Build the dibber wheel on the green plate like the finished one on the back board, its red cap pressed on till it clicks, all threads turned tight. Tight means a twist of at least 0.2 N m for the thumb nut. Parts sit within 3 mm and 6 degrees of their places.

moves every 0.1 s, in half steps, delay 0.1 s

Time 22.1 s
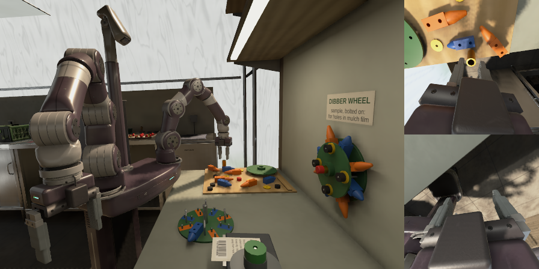C508 R431567344500600500458500409094e418468398 L528582546500600500407500537034e489476518

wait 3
L498500498
hold
L500498498
hold
hold
L500510502
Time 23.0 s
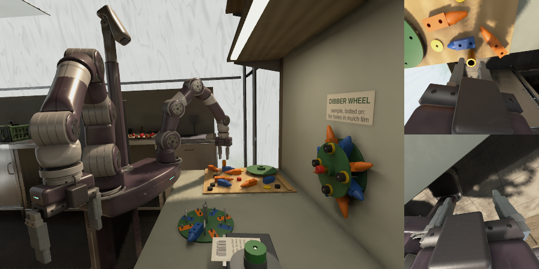C508 R431567344500600500458500409094e418468398 L528582546500600500407500537034e489476518

L500524504
L500530504
L500528500
L500520500
L498512500
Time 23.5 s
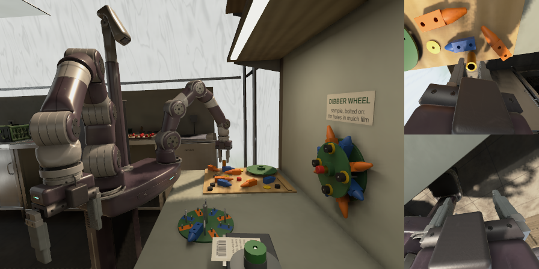C508 R431567344500600500458500409094e418468398 L529587546499600500407499537034e492479520

hold
hold
L500498498500502498465
hold
L498498500500500500500
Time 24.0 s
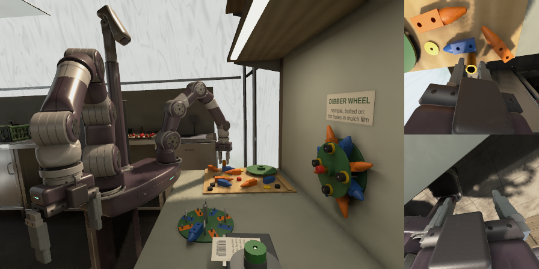C508 R431567344500600500458500409094e418468398 L529590546500600500407500537034e492479520

hold
hold
hold
L500480498
L500462496
L496450482
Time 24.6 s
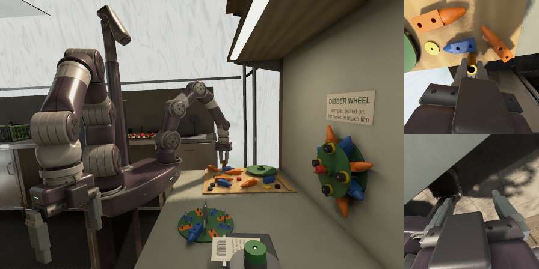C508 R431567344500600500458500409094e418468398 L529588546500600500407500537023e492479520

L491444462
L484448430
L479454400
L475462385
L473470379
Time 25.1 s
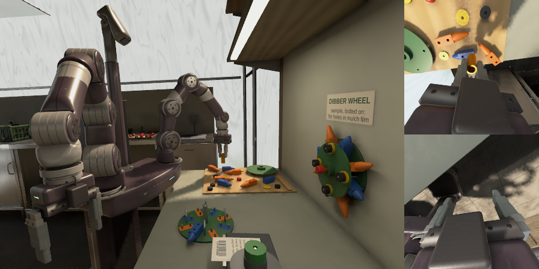C508 R431567344500600500458500409094e418468398 L526575532501600501407500537023e481470508

L473476377
L475480377
L475484377
L473486377
L473488375
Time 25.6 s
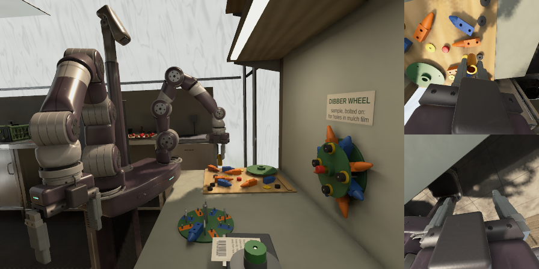C508 R431567344500600500458500409094e418468398 L520569502501600502407500537023e468465495

L473490375
L473494375
L473496375
L473496375
L475498377
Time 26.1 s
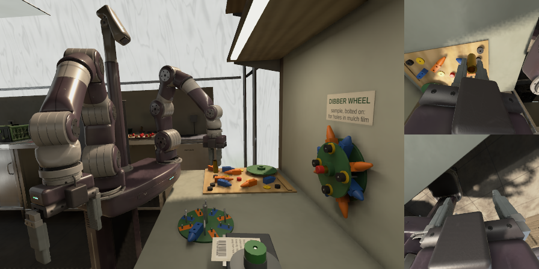C508 R431567344500600500458500409094e418468398 L512567464501600501407500537023e465465489

L475500375
L473500375
L473502375
L473506377
L475512387
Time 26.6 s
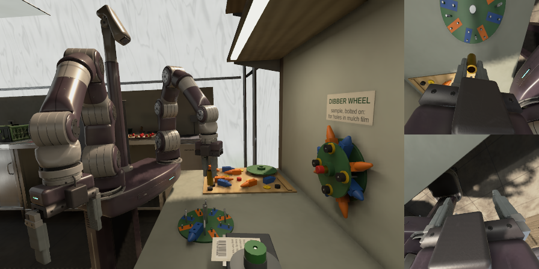C508 R431568344500600500458500409094e418468398 L505567430501600501407500537023e471468474

L478516403
L486520436
L493522468
L496514488
L498504498
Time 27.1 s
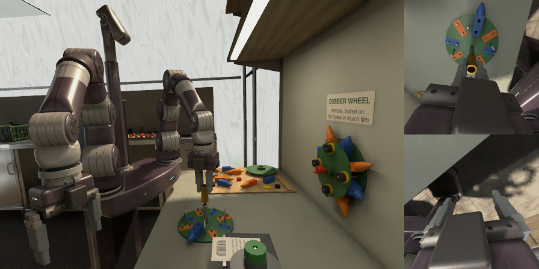C508 R431568344500600500458500409094e418468398 L500572408500600500407500537023e474475459

hold
L500498502
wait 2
L500498504
hold
L500498504
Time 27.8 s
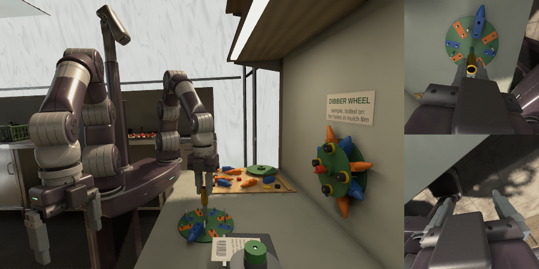C508 R431568344500600500458500409094e418468398 L500572408500600500407500537023e474475458

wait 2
L500500504
L500504504
L500506504
L500510502
L500516502
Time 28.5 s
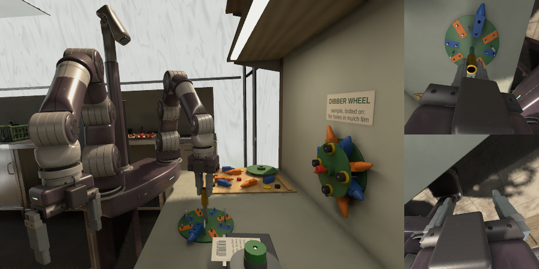C508 R431568344500600500458500409094e418468398 L500574409500600500407500537023e474476458

L498524502
L498536502
L500546502
L500548502
L500544504
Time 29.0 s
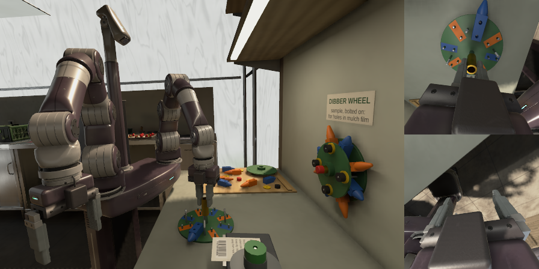C508 R431568344500600500458500409094e418468398 L500584408500600500407500537023e476479454

L500532504
L500516502
L500506502
hold
hold
L500498502500500500510
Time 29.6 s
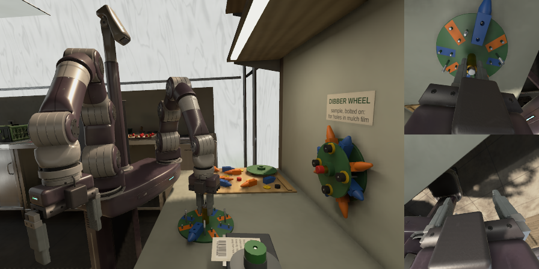C508 R431568344500600500458500409094e418468398 L500590408500600500407500537023e478483451

L500498502500500500508
hold
hold
L498490502
L498472502
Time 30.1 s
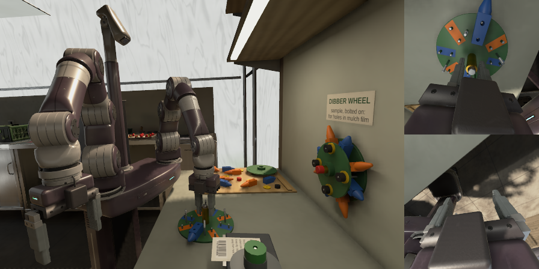C508 R431568344500600500458500409094e418468398 L500590408500600500407500537033e478483451

L500454506
L502444510500498500500
L509448530500492500503
L520460560500480500500
L528474589500466500500
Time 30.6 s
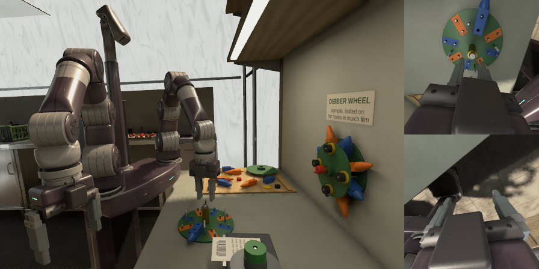C508 R431568344500600500458500409094e418468398 L501579411500600499406501535034e475477458

L535486609502452500500
L537496617502440500500
L539500619502432500500
L539506621502428500500
L539510621502428500500
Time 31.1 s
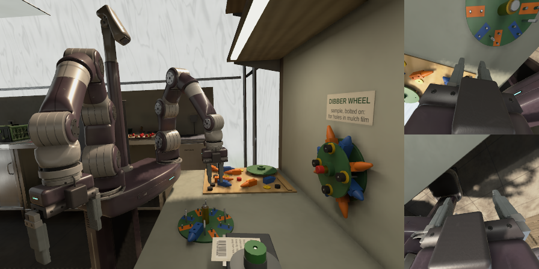C508 R431568344500600500458500409094e418468398 L512575443500600499402500481034e475470475

L539516619502430498500
L537524619504436498500
L535532611504448500500
L531540601504460500500
L524542577502474498500
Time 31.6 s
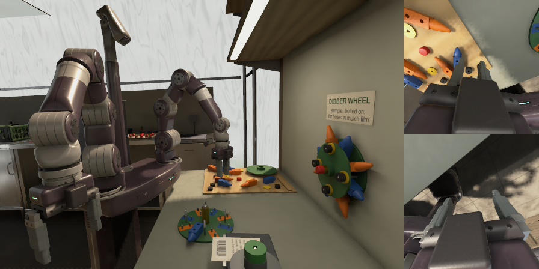C508 R431568344500600500458500409094e418468398 L522582474500600499428499430034e479470486

L515538546
L507526522
L500512508504500500500
L500502502
hold
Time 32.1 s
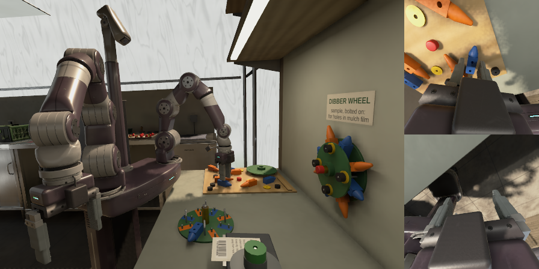C508 R431568344500600500458500409094e418468398 L524589483500600500434500425034e487474489

hold
L500510500
L500520498500498500500
L500526498
L498526500
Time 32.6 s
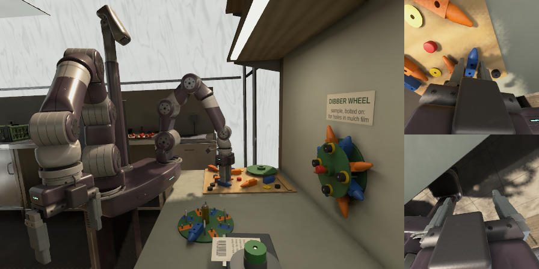C508 R431567344500600500458500409094e418468398 L524592482500600501435501424034e489475488

L498518500
L500510500
hold
hold
L498498502500500500466
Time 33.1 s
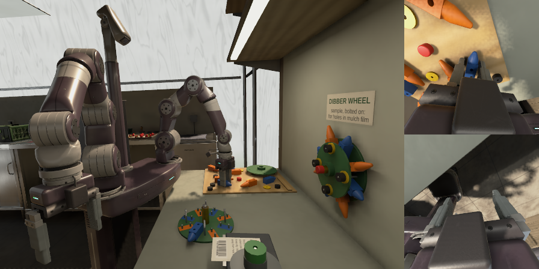C508 R431568344500600500458500409094e418468398 L525596482500600501435501424034e492478488

hold
L500500500
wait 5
L498500500
hold
hold
L498486500
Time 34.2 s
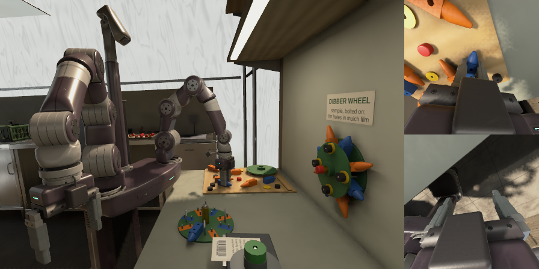C508 R431568344500600500458500409094e418468398 L524596482500600501435501424023e492477487

L498468494
L499452472
L497444446498498500500
L494448418498494500500
L493454396498490500500
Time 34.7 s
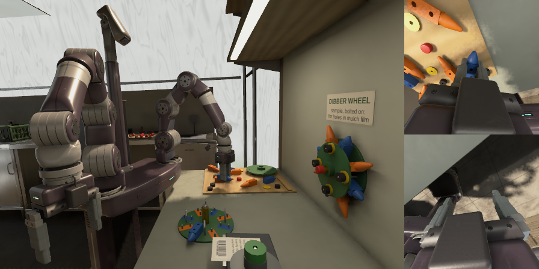C508 R431567344500600500458500409094e418468398 L524585474501600501436501423023e485473486

L493464386498488500500
L493474382498486500500
L493482380498486500500
L493486378496486500500
L493492380496484502500
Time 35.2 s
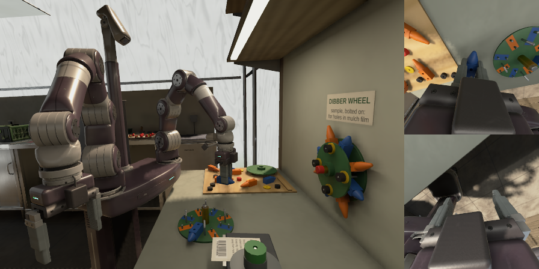C508 R431568344500600500458500409094e418468398 L522577442501600501446502416023e482473474

L493496380498484502500
L491500380498486500500
L491506382496488500500
L493514394496492500500
L494524414498494498500
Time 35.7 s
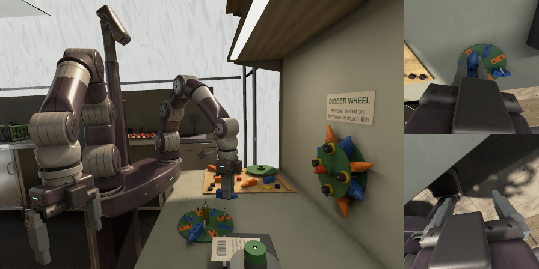C508 R431568344500600500458500409094e418468398 L520578410500600501457501410023e485481456

L497540446
L497550474
L500548492
L500540500498500500500
L498522504
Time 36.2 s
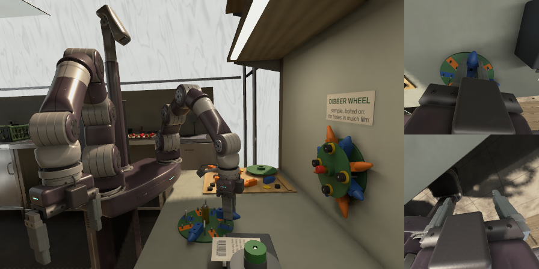C508 R431568344500600500458500409094e418468398 L520589399501600501459501409023e487491445

L498506502
hold
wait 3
L500496504
hold
hold
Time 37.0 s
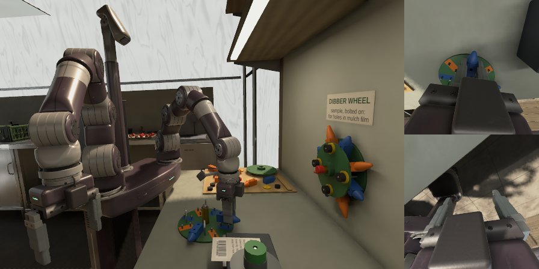C508 R431568344500600500458500409094e418468398 L520591399501600500459500409023e488492445

hold
L498502504
L498506504
L498508504
L498510502
L500514502
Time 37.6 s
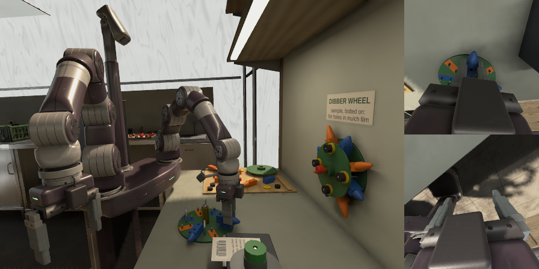C508 R431568344500600500458500409094e418468398 L519593400501600500459500409023e488493445

L500516502
L498512502
L498508502
hold
hold
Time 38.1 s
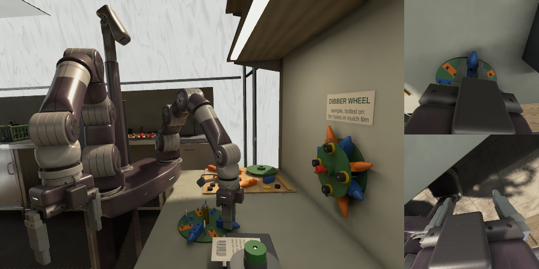C508 R431568344500600500458500409094e418468398 L519596400501600500459500409023e489495443

L500498502500500500510
L500498502500500500508
L500496504
L498478504
L498456502
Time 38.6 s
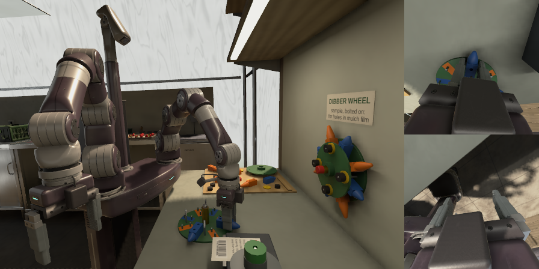C508 R431568344500600500458500409094e418468398 L519596400501600500459501409031e489495443

L500438504
L500434512
L501446540500498500503
L502464574500494500500
L503478604500490500500
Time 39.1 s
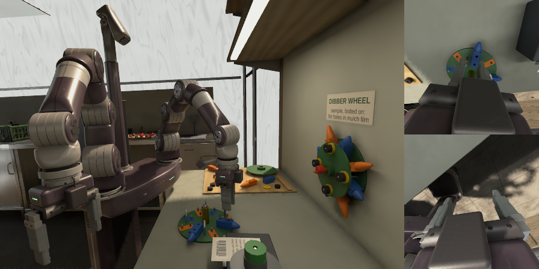C508 R431568344500600500458500409094e418468398 L520581406501600500460500408031e486486450

L503486624500488502500
L503492634500484502500
L503498634502482500500
L503502634504480500500
L503504634502480500500
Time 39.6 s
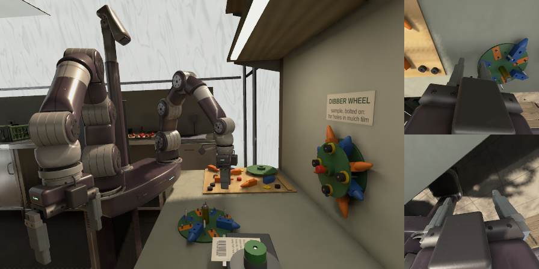C508 R431568344500600500458500409094e418468398 L521579439501600499473499404034e482474470

L503508634502482500500
L503510632502482500500
L503514632504482500500
L503518630504484500500
L503524624504486500500
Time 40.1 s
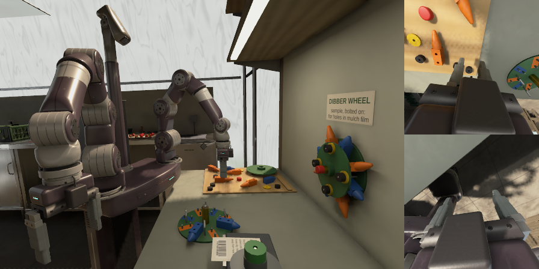C508 R431568344500600500458500409094e418468398 L522582475501600499490499401034e480470486

L503528610504490500500
L500530578
L499528546502498500500
L501516520
hold
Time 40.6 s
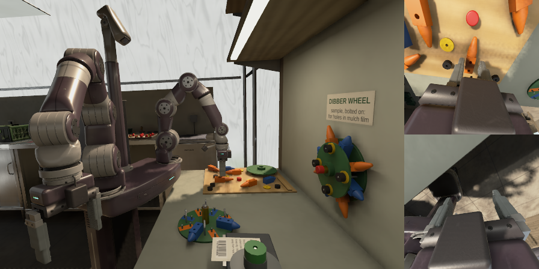C508 R431567344500600500458500409094e418468398 L522589496500600499496499400034e485473495

hold
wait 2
L500500500
hold
hold
L498512498
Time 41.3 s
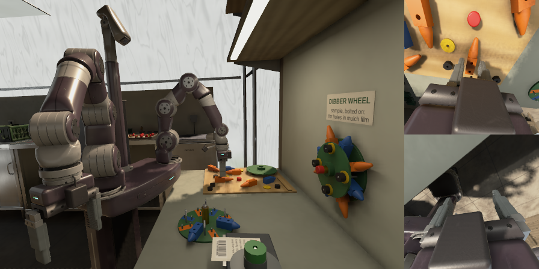C508 R431567344500600500458500409094e418468398 L522589497500600500496500400034e485473495

L498522498
L500526500500502500500
L500524500
L500518500
L498510502
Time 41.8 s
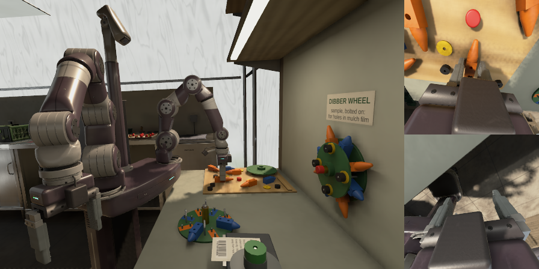C508 R431567344500600500458500409094e418468398 L522595496500600500495500400034e490476495

L498504502
hold
hold
L500500500500500500465
hold
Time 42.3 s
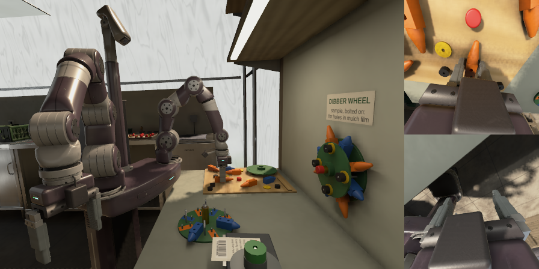C508 R431567344500600500458500409094e418468398 L522596496500600500495500400034e491477495

hold
hold
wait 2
L498482500
L498462494
L495444470500504500500
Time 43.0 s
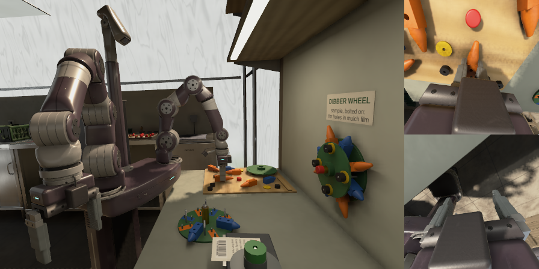C508 R431567344500600500458500409094e418468398 L522594496500600500495500400023e490476495

L493434442500510500500
L488438414500520500500
L485446392498528502500
L483458382498536502500
L483466378498540500500
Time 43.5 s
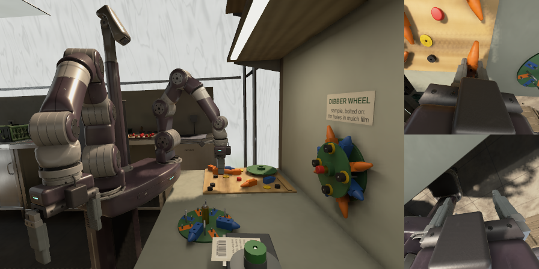C508 R431568344500600500458500409094e418468398 L519578475501600502478502402023e477469489

L483474376496544502500
L483480376496548502500
L483484374496550502500
L483488374498550502500
L483492374498550500500
